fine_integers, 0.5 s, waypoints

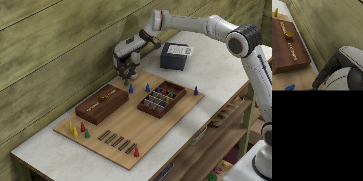R 761 77 64, 3 4 -100, 70 71 5, 0, tips 21 55 176, 23 78 178, 9 61 101, -14 57 90, -30 56 81. Camera -393 1241 1182, 55 -59 -59, -74 -68 -2
76150,7728,6350,11917,28906,691,0,2126,5519,17590,2300,7833,17753,897,6128,10096,-1383,5707,8964,-2965,5578,8109

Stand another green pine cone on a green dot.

67425,7708,10185,11912,28893,686,0,2246,6920,17111,2517,6462,17266,909,6168,9252,-1365,5828,8178,-2944,5678,7457
